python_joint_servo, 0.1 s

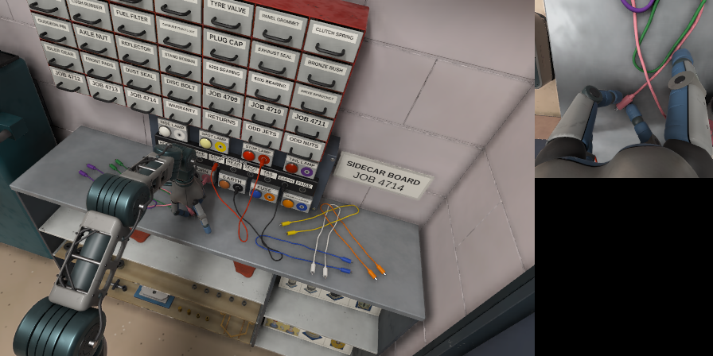R joints -43 39 53 65 6 57 29, 706 122 719, 9 -5 -99, 86 -50 11, 16, tips 0 -16 157, 105 0 153, 0 19 158, -103 0 153. Torso joints 439. Base. Camera 41 -232 1644, 71 12 -70, 30 -94 14
arm.servo_j([-0.744, 0.681, 0.918, 1.140, 0.108, 0.990, 0.498])
arm.gripper.move(0.016)
arm.move_thumb(0.000, -0.016, 0.157)
arm.move_index(0.105, 0.000, 0.153)
arm.move_middle(0.000, 0.019, 0.158)
arm.move_ring(-0.103, 0.000, 0.153)
torso.move(0.439)
base.move(0.000, 0.000, 0.000)

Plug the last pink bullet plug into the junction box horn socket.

arm.servo_j([-0.664, 0.619, 0.979, 1.040, 0.025, 1.103, 0.551])
arm.gripper.move(0.018)
arm.move_thumb(0.000, -0.018, 0.158)
arm.move_index(0.104, 0.000, 0.153)
